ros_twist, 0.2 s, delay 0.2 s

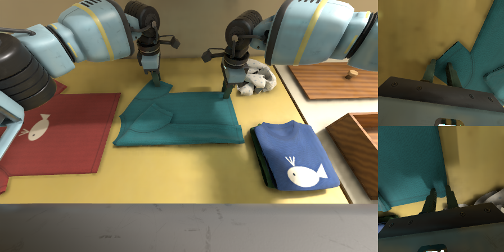R 608 -136 14, 0 0 -100, 100 5 0, 23. L 672 124 15, 0 -1 -100, -100 -5 0, 26. Base. Head 0 58. Camera 223 0 396, 53 0 -85, 0 -100 0

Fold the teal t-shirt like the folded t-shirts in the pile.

right_twist: {linear: {x: -0.007, y: 0.000, z: 0.001}, angular: {x: 0.00, y: 0.00, z: 0.00}}
right_gripper: {position: 0.014}
left_twist: {linear: {x: -0.009, y: -0.002, z: 0.000}, angular: {x: 0.00, y: 0.00, z: 0.04}}
left_gripper: {position: 0.014}
cmd_vel: {linear: {x: 0.000, y: 0.000}, angular: {z: 0.00}}
head: {pan: 0.00, tilt: 0.00}
